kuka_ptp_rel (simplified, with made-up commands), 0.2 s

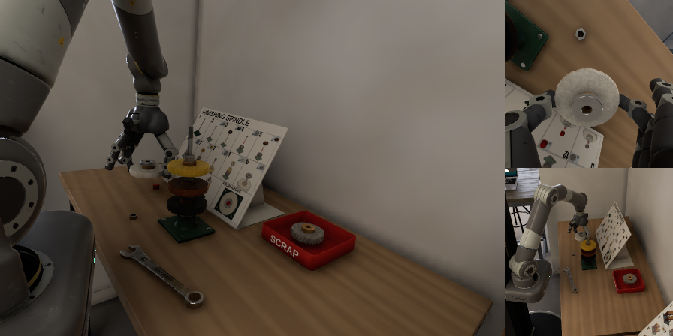R joints -54 28 16 99 -26 64 -86, 278 511 110, 0 1 -100, -79 61 0, 90, tips 0 -60 176, 30 99 175, 0 52 178, -30 103 173. Torso joints 630. Camera 199 -324 374, 42 86 -28, 91 -41 11

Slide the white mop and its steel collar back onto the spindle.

PTP_REL {A1 -1.45, A2 -5.32, A3 -4.40, A4 -0.63, A5 1.85, A6 6.61, A7 8.09}
GRIP(74.5)
